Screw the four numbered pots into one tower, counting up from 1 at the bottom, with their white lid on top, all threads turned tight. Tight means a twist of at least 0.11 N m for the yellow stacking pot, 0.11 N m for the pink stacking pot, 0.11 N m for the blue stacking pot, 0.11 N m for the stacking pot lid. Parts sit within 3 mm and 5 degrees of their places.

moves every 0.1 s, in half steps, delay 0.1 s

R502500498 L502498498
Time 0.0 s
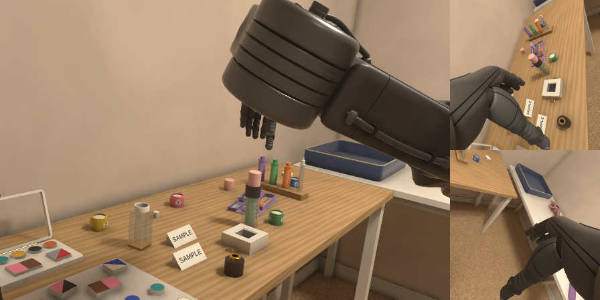C512 R695521466500600500495500600080t513490603i518589604m503590605r489590602l476588586e738475380 L515535441500600500505500400080t513510603i518411604m503411605r489410602l476412586e505499344

B502499502
B507495508
L500500500 B514490516
B522485524
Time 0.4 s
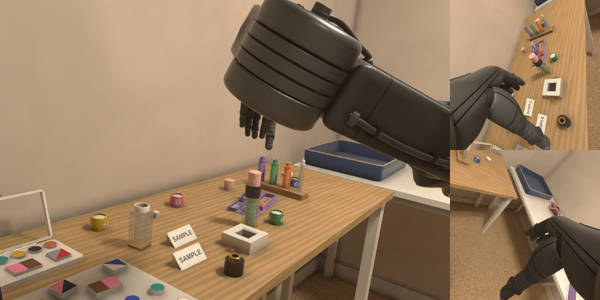C512 R694521468501600500493500600080t513490603i518589604m503590605r489590602l476588586e739475382 L514534440500600500507500400080t513510603i518411604m503411605r489410602l476412586e506499344

B530481531
L504500506 B537478538
B542474544
B547471550
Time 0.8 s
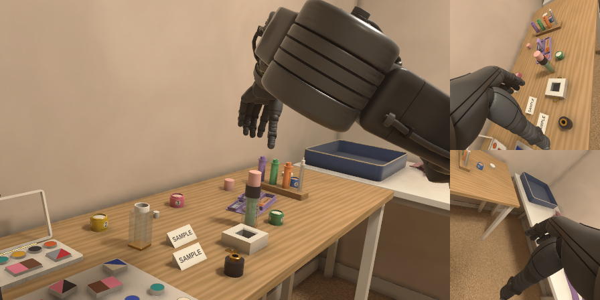C512 R691521488500600500483500599080t513490603i518589604m503590605r489590602l476588586e743475404 L515534443500600500516500401080t513510603i518411604m503411605r489410602l476412586e514499346

B552468555
B556466559
B559465562
B561464564
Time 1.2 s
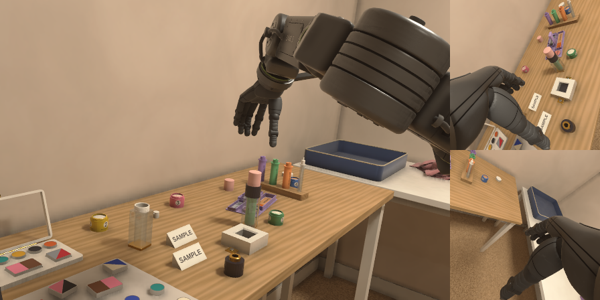C512 R680521520500600500467500595080t513490603i518589604m503590605r489590602l476588586e746475444 L514534447500600500532500405080t513510603i518411604m503411605r489410602l476412586e529499351

B562463565
B562463566
B562464565
R498498498 B560464562
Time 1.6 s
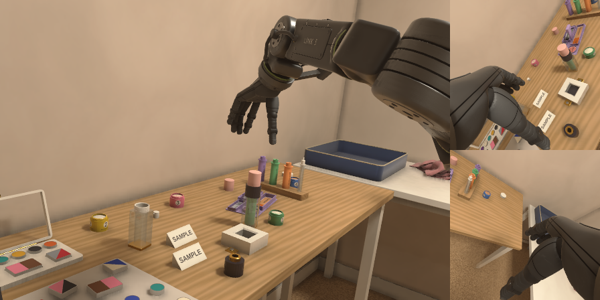C512 R662522556500600500450500587080t513490603i518589604m503590605r489590602l476588586e740475493 L512534452500600500550500413080t513510603i518411604m503411605r489410602l476412586e545499360

B556466559
B552468555
B548471551
B543474545
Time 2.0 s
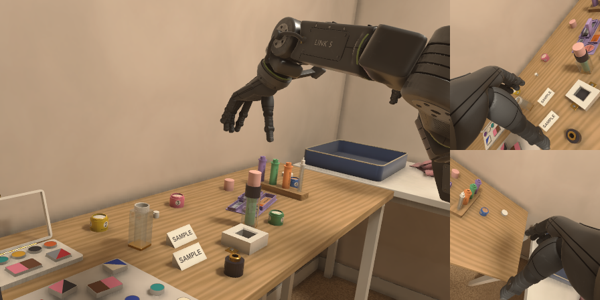C512 R639522584500600500436500577080t513490603i518589604m503590605r489590602l476588586e727475536 L510535456500600500564500423080t513510603i518411604m503411605r489410602l476412586e558499371

B536477539
B529481532
B523485524
B516490516
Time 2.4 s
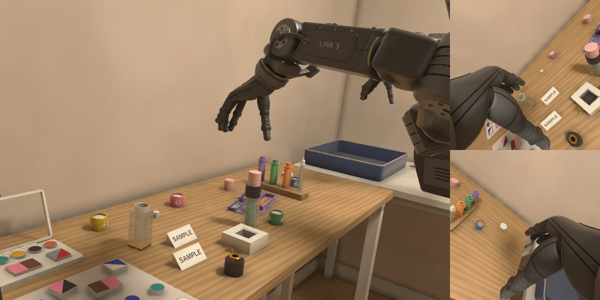C512 R623522599500600500428500569080t513490603i518589604m503590605r489590602l476588586e715475563 L508535458500600500572499430080t513510603i518411604m503411605r489410602l476412586e567499379

B508495509
hold
hold
hold
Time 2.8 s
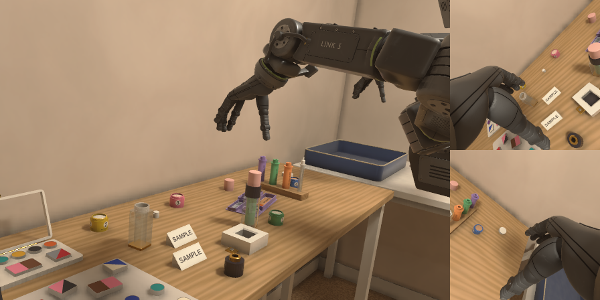C512 R619521602500600500426500568080t513490603i518589604m503590605r489590602l476588586e710475570 L508535458500600500573500432080t513510603i518411604m503411605r489410602l476412586e568499382

hold
hold
hold
hold
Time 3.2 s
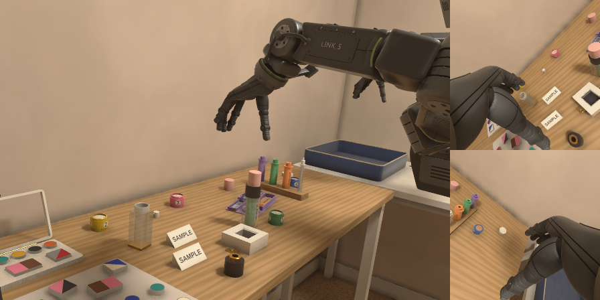C512 R619521601500600500426500568080t513490603i518589604m503590605r489590602l476588586e710475570 L507535458500600500573500432080t513510603i518411604m503411605r489410602l476412586e568499382

hold
hold
Lr500502500
Li501500500m501500500r500521501l501508504
Li502500500r501546487l503534504
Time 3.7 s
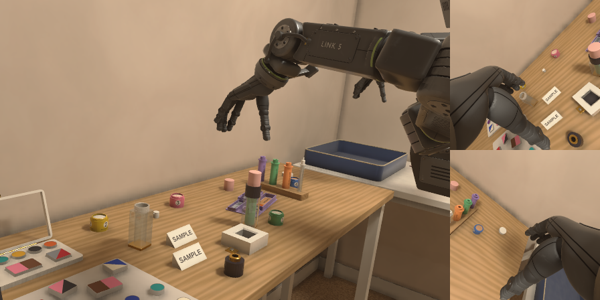C512 R619521601500600500426500568080t513490603i518589604m503590605r489590602l476588586e710475570 L508535458500600500573500432080t513510603i518411604m503411605r489410602l476412586e568499382

Lm502500500r502550465l506552486
Lr502533455l505543464
Ll503521463
Ll500503477
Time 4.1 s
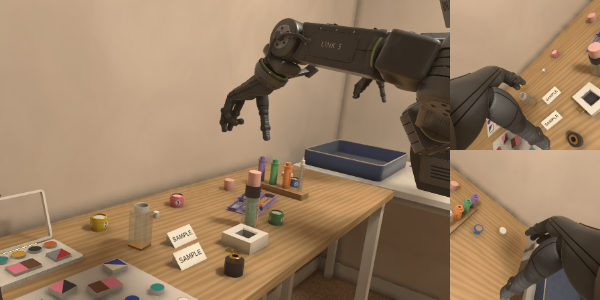C512 R619521601500600500426500568080t513490603i518589604m503590605r489590602l476588586e710475570 L508535458500600500573500432080t513510603i520411604m505411605r491465570l482465573e568499382

Lr500500496l500500494
Ll501500498
L502502504502500498500l500500499
L502508514508498494500l500500499e484520501
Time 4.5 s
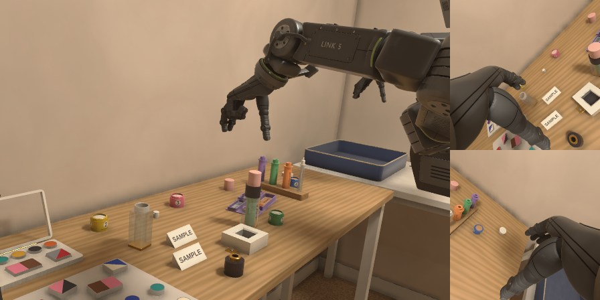C512 R619521601500600500426500568080t513490603i518589604m503590605r489590602l476588586e710475570 L507535458500600500573500432080t513511603i520411604m505411605r492467556l482468552e568499382

L501516530516496487500e468542501
L504524552525496479500l500499499e450564506
L507530578531496471500e431574518
L514530608533498465500e409580537
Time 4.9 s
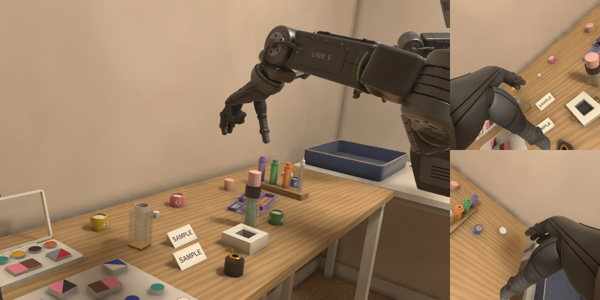C512 R619521601500600500426500568080t513490603i518589604m503590605r489590602l476588586e710475570 L508538464508599509575500433080t513511603i520411604m505411605r492467556l482467550e564504382

L523524637531502461500e390580558
L538512663525506461500e377568584
L554498680517510463500e372546615
Re500496498 L573486690505512470500e375510636
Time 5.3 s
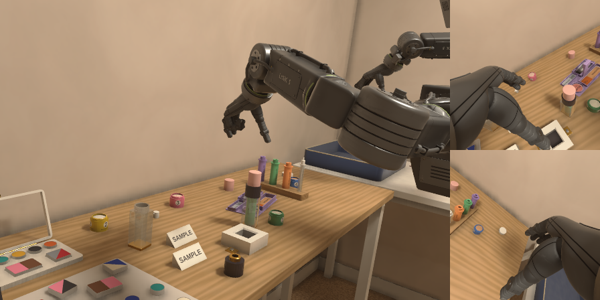C512 R619521601500600500426500568080t513490603i518589604m503590605r489590602l476588586e710475570 L512541487530592525573494432080t513511603i520411604m505411605r492467556l482467550e547517390

L587474685493512480500e387472656
L594464671482508493500e410424663
L593460649472500507500e438388664
L582462621469492521500e471364655
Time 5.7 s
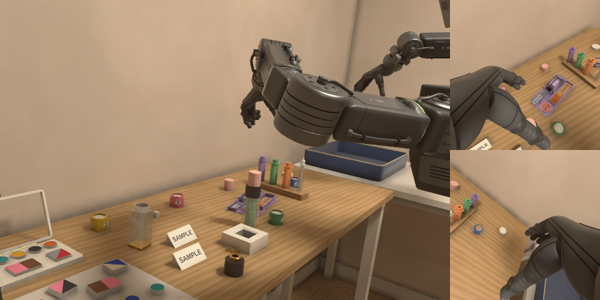C512 R619521601500600500427500568080t513490603i518589604m503590605r489590602l476588586e710475570 L526537516542589519568483428080t513511603i520411604m505411605r492467556l482467550e528516414

L563462594469482531500e503352638
L542464569473476539500e530350617
L524462547477472543500e549358596
L507462530484470545500e561374576
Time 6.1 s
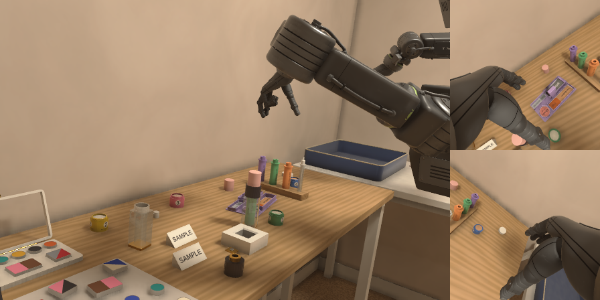C512 R619521602500600500427500568080t513490603i518589604m503590605r489590602l476588586e710475570 L536532532525597505577483438080t513511603i520411604m505411605r492467556l482467550e526493438

L497464516487472540500e562398556
L490470508493476532500e553424538
L492478502497484522500e539450525
hold
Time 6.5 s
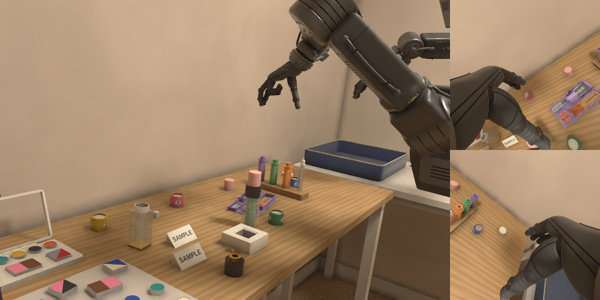C512 R619521602500600500427500568080t513490603i518589604m503590605r489590602l476588586e710475570 L534527535504600501587497452080t513511603i520411604m505411605r492467556l482467550e535475448

hold
hold
L500498498
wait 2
R502502498 L502502498
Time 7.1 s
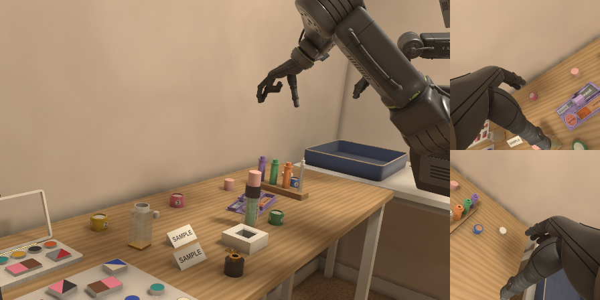C512 R619521602500600500426500568080t513490603i518589604m503590605r489590602l476588586e710475570 L534526535500600500589500453080t513511603i520411604m505411605r492467556l482467550e538472450

R502510498e498514504 L502510496e500512502
R500524498e498528504 L502526496e500526502
R500540498e498542502 L500542498e500542502
R500556498e498552502 L500556498e498554502
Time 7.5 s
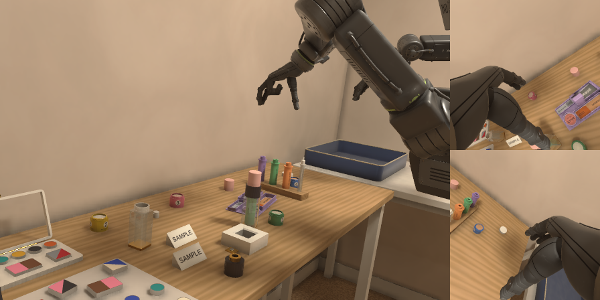C512 R619524602500600500426500568080t513490603i518589604m503590605r489590602l476588586e711476570 L534528535500600500588500453080t513511603i520411604m505411605r492467556l482467550e538473450

R502566498e498558502 L500566498e496560504
R502564498e500558502 L500564498e496560502
R502558496e498556502 L500558498e498558502
R500552496e498554502 L502554498e500556502
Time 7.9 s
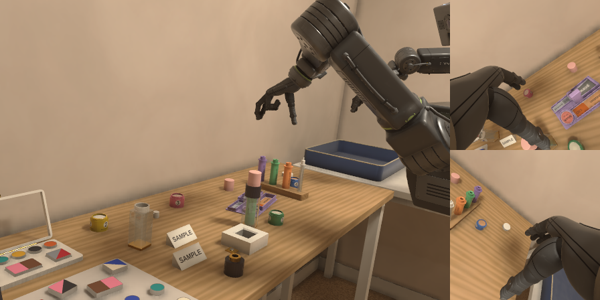C512 R619534602500600500427500568080t513490603i518589604m503590605r489590602l476588586e711485570 L534539535500600500588500453080t513511603i520411604m505411605r492467556l482467550e538482450

R500552496e498554502 L502552498e500554502
R500552498e498554502 L502552498e500554502
R502552498e498554500 L500550498e500554502
R502552498e498554500 L500552498e500554500
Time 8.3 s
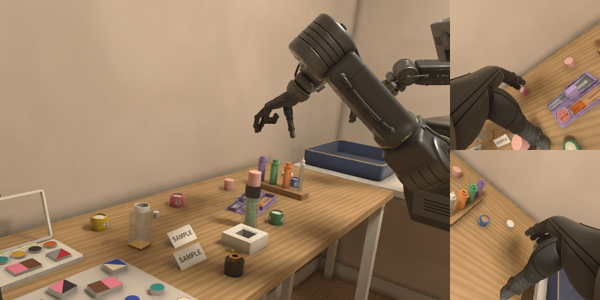C512 R619543602500600500426500568080t513490603i518589604m503590605r489590602l476588586e710494571 L534548535500600500588500453080t513511603i520411604m505411605r492467556l482467550e538491450

R502550498e498554500 L500552496e500554500
R500552498e498554500 L502552496e500554502
R500550498e498554500 L502550498e500554502
R500544498e498552498 L500544498e502552500
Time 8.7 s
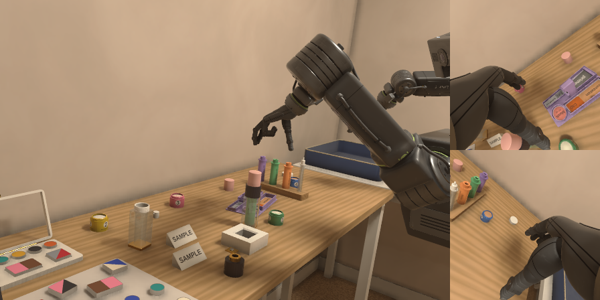C512 R619552602500600500426500568080t513490603i518589604m503590605r489590602l476588586e711503570 L534556535500600500588500453080t513511603i520411604m505411605r492467556l482467550e538500450

R502530498e498540498 L500530498e502540500
hold
hold
hold
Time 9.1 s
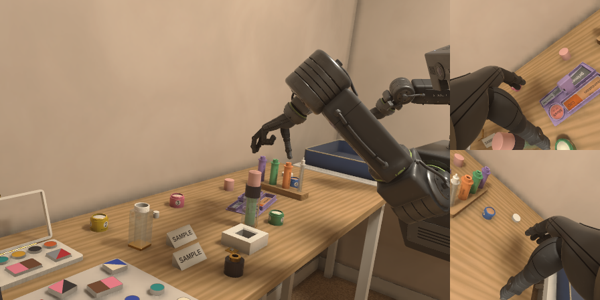C512 R619557602500600500426500568080t513490603i518589604m503590605r489590602l476588586e711510570 L534561535500600500589500453080t513511603i520411604m505411605r492467556l482467550e538507450

hold
R500500498 L511510476500494500500t500496501i500504501m500505500e514486488
L522522453500488500500t500493502i500506502m500504501r500499499e521480475
L532552435500480500500t500499500i500504501m500502500e515484473
L532580431500476500500t500496500i500507500m500505500e504498488
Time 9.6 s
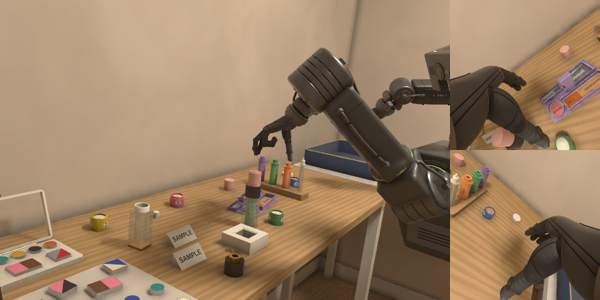C512 R619557602500600500426500568080t513490603i518589604m503590605r489590602l476588586e710511570 L535563532500600500590500456080t513507604i520414605m505414605r492467556l482467550e540506448

L524606447498474500500t500495500i500509500m500510500e491508516
L515616465498474500500t500494500i500503499e485516543
L509604484498476500500t500495500i500503500m500504500e484518555
L506584492500480500500t500495500m500502500e486518553
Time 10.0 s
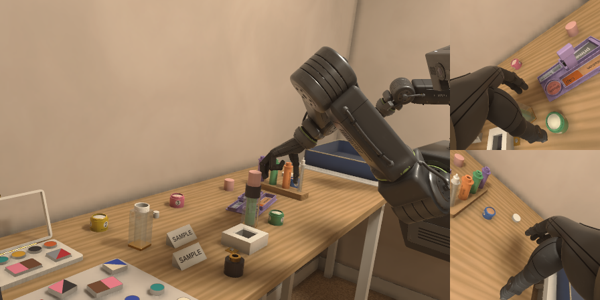C512 R619557601500600500426500568080t513490603i518589604m503590605r489590602l476588586e710510570 L539577523500600500595500469066t513502604i520423606m505422606r492466555l482467550e539506448

L504552496500486500500t500490500i500505500m500505499e491512536
Lt500498500i500501500m500501500e497506520
Lt500491500i500503500m500504499
Lt500503500i500499500m500499500
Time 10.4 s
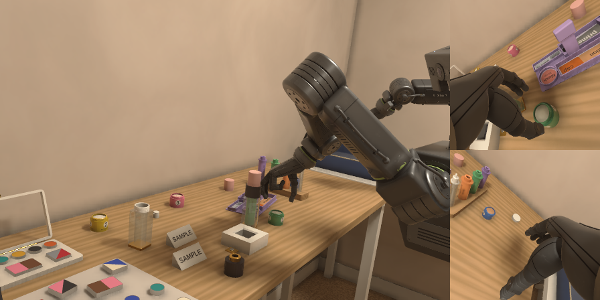C512 R619557602500600500426500568080t513490603i518589604m503590605r489590602l476588586e710511570 L540588522500600500597500478055t513494605i520426606m505426605r492466555l482467550e538508455

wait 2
Lt500502500m500499500
hold
L500498496
hold
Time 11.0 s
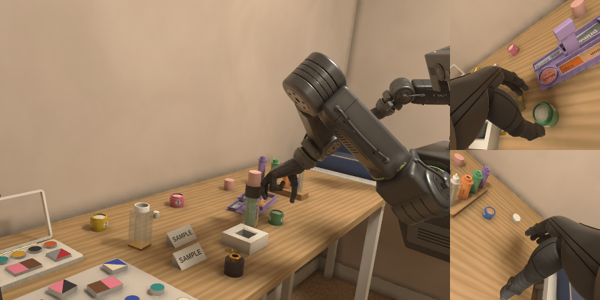C512 R619557602500600500426500568080t513490603i518589604m503590605r489590602l476588586e710511570 L540589522500600500598500478059t513497605i520425606m505425605r492466555l482467550e538508456

hold
hold
hold
L500518496
L500538496t500497500i500502500m500503500
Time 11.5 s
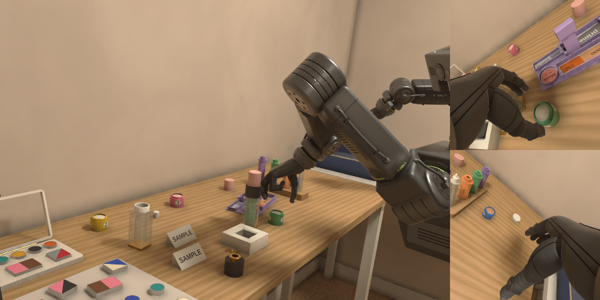C512 R619557602500600500426500568080t513490603i518589604m503590605r489590602l476588586e710511570 L540588522500600500598500478059t513497605i520425606m505425605r492466555l482467550e538508455

L500556496t500495500i500504500m500504500
L500560496t500497500i500501500m500502500
L500554496t500486499i500506500m500507499r500500499l501500499
L502544496t500497500i500501500m500502500r500500501l501500500
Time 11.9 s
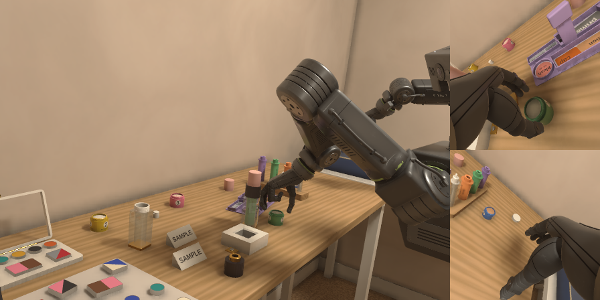C512 R619557602500600500426500568080t513490603i518589604m503590605r489590602l476588586e710511570 L540597522500600499598500478052t513493605i520428606m505428605r492466555l482467550e535511459

L502526498502500498500t501486498i500508499m500507499r500500499l500500499e495510516
Lt500506500i500499500m500498501r500500501l500500501
L500504498
Lt500497500i500502500m500502500
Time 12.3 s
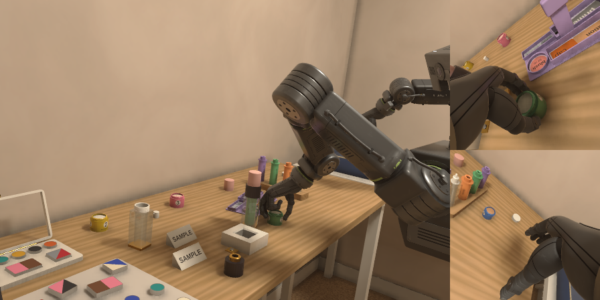C512 R619557602500600500426500568080t513490603i518589604m503590605r489590602l476588586e710511570 L540601522501600500598500478042t513487604i520432605m505432605r492466555l482467550e534514462

Lt501479497i500511499m500510498r500500498l500500498
Lt500498500i500501500m500502500r500501500l500501500
Lt500498500i500502500m500501500
Lt501485497i499509499m500508498r500500499l500500499
Lt502471491i499515497m499514496r500500497l501500498
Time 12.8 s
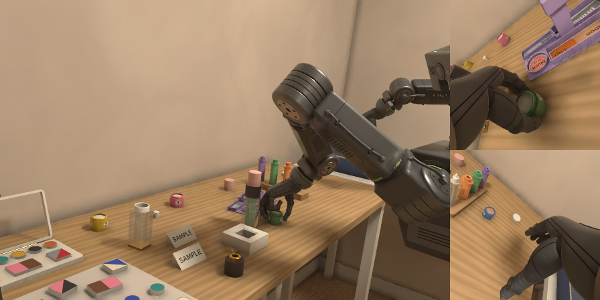C512 R619557602500600500426500568080t513490603i518589604m503590605r489590602l476588586e710510570 L540602522501600500598499478038t513485604i520434605m505434605r492467555l482468550e534514462

Lt503467488i498517496m499516495
Lt503467488i498518496m500517495r500500498l501499498
Lm500517495r500500498l501500498
Lr500500498
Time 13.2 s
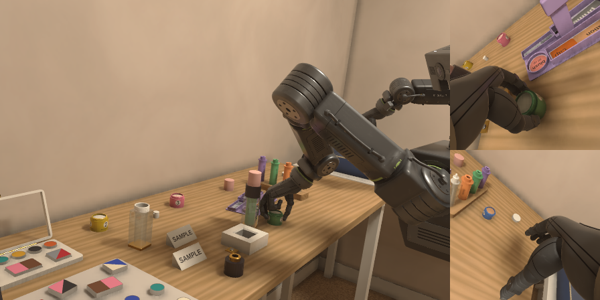C512 R619557602500600500426500568080t513490603i518589604m503590605r489590602l476588586e710510570 L540602522501600500598499478034t513482604i520435605m505435605r492467552l483467547e534514462

Lr500500498l500500498
hold
Lr500500498l500500498
L502488498500506502500
L502468498500518502500
L510446506500530500500
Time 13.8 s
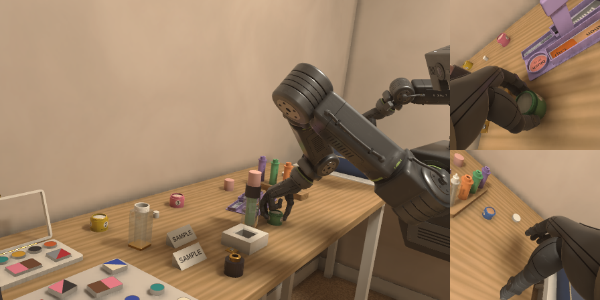C512 R619557602500600500426500568080t513490603i518589604m503590605r489590602l476588586e710510570 L540601522501600500597499477034t513482604i520435605m505436605r492467549l482467544e534514461

L525428519500540500500
L547432540500546500500
L572448564500550500500r500499499l500499499e527472527
L591472579500552500500e528478561
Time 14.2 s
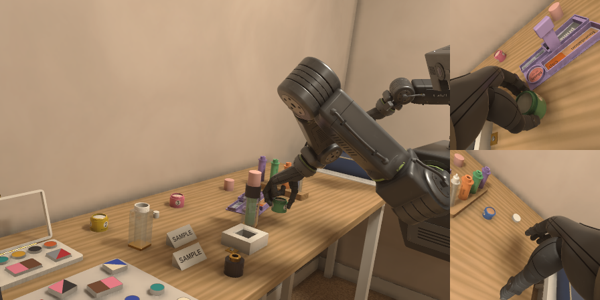C512 R619557601500600500426500568080t513490603i518589604m503590605r489590602l476588586e710510570 L543592525500600500591500459034t513482604i520435605m505436605r492467549l482467544e536510455

L599488589500552500500e529486581
L599506587502552500500e523500585
L591520579502552498500r499499499l500499500e517512583
L574534561502548498500e508522570
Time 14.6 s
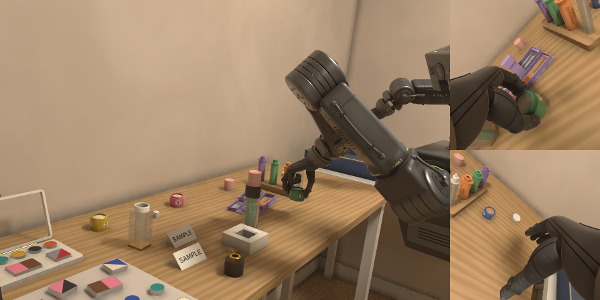C512 R619557602500600500427500568080t513490603i518589604m503590605r489590602l476588586e710510570 L558589538500600499575500434034t513482604i520435605m505436605r492466548l482466543e541507467

L552542542502544498500
L531540523502534498500
L514528510t503467487r500499500
hold
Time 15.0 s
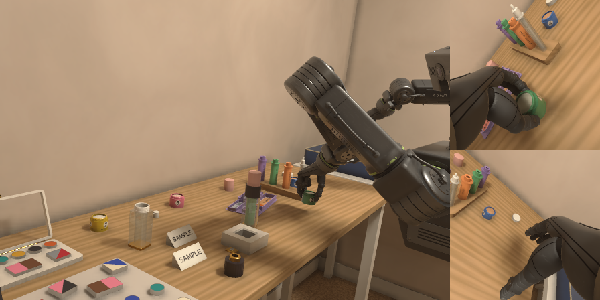C512 R619557602500600500426500568080t513490603i518589604m503590605r489590602l476588586e710511570 L568594547500600500557500418034t513482604i520435605m505436605r491465547l482465543e541511476

L502504498500502500500
hold
hold
L500512498
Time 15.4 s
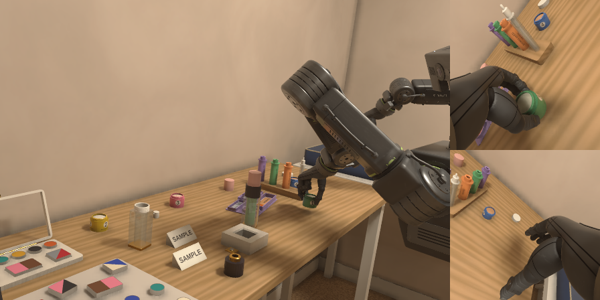C512 R619557602500600500426500568080t513490603i518589604m503590605r489590602l476588586e710511570 L568596547500600500553500415034t513482604i520435605m505436605r491465547l482465543e541512477

L500526498502500500500
L500532498
L500530498
L500518498
